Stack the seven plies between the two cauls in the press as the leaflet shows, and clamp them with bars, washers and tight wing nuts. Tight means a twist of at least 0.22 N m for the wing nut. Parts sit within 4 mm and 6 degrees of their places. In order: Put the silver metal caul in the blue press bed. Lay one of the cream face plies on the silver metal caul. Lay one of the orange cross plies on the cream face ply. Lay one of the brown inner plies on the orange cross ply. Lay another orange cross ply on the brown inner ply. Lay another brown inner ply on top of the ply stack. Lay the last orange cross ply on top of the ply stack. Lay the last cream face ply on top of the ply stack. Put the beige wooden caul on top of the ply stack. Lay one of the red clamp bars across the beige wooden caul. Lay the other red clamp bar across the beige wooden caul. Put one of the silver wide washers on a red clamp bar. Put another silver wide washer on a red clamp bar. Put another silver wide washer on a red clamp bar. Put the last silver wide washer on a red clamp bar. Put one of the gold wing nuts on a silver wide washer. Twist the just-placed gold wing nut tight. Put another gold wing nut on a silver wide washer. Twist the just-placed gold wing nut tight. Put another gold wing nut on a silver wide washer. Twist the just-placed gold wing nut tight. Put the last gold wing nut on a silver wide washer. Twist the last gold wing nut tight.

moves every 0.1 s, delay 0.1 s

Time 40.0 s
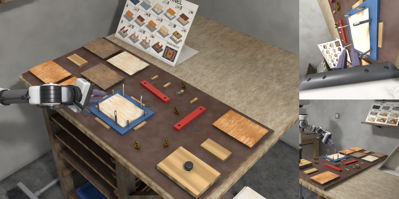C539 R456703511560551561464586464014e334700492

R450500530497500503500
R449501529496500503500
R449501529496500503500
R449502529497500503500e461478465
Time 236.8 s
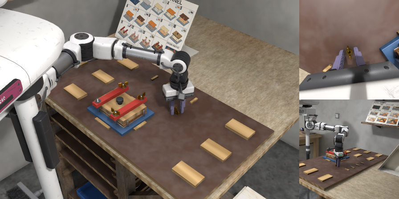C539 R530732518500600499404500472018e441669534

hold
hold
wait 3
R500492500e500492500
R500482500
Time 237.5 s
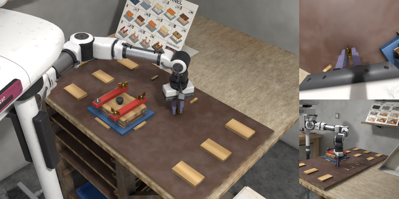C539 R530731518500600499404500472017e441668534

R500466500
R499454500500499500500
R495447501500495500500e495472501
R489448500500488501500e491469501
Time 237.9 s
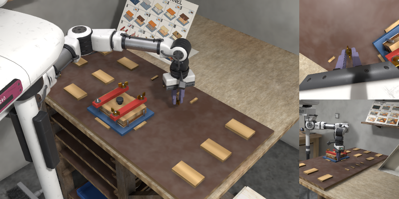C539 R529714518501600500405501469017e440659535

R478457499500477501500
R468469499500467501500
R457482500500455500500e460486509
R449492499500447500500e451488509
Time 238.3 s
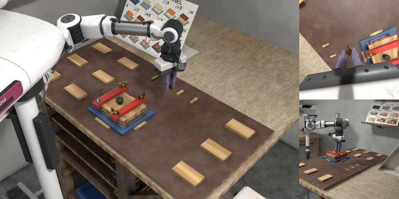C539 R516700517501600500428501430017e428651537

R445498499500443501500e448487506
R444500498499442501500e446489503
R444500499499442501500e445489499
R444500499499442501500e444488495
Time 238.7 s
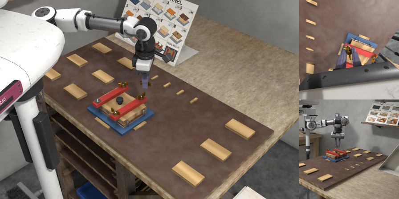C539 R493699517501600501503501400017e406646539

R444501498500442501500e443486491
R445500498500442500500e442485486
R445500498500442500500e442485481
R447501499499444501500e444486477
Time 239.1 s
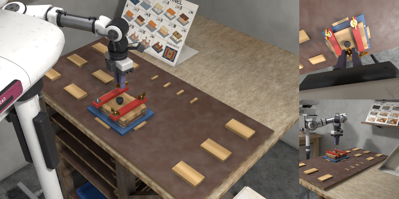C539 R473699516501600501569500428017e387641535

R453502499499452501500e451486475
R463504499499461500500
R477508499500475500500
R489512500500488501500
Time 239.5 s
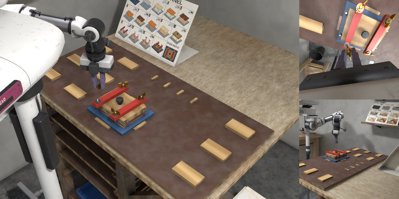C539 R454701515500600501599500487017e365636524

R497509500
hold
R500500500
hold
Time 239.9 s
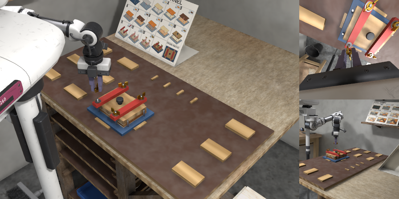C539 R454703515499600500600501490017e365636524

R500501500
R500506500500500499500
R500512500
R499518500
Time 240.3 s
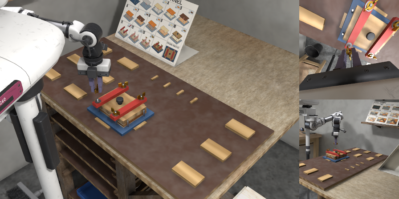C539 R453706515500600500600500490017e364638524

R499520499501500499500
R500517499
R500512500
R500509500
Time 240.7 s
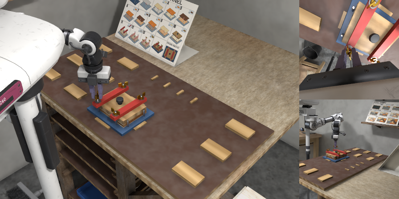C539 R453712515501600501600499490017e364641525

R500508500
R500505500
Re500499500
hold
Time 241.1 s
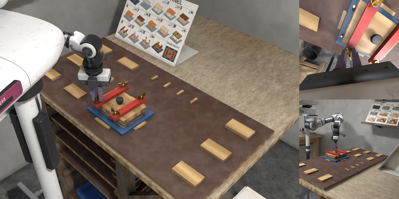C539 R453715515501600501600499490017e364642526

hold
R500502500500500500523
hold
hold
hold
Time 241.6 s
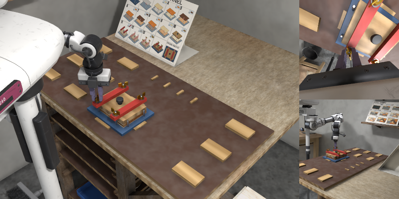C539 R453715515501600501600499490029e364642526

hold
hold
R499500498
R493500490499498500500
